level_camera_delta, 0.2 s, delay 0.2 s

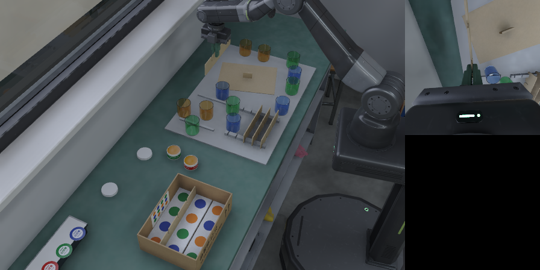R 41 1099 1514, 0 100 0, 90 0 -44, 2. Base. Camera 2066, -1 72 69, 100 1 0

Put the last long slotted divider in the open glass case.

R488500400500500500498 B500500500
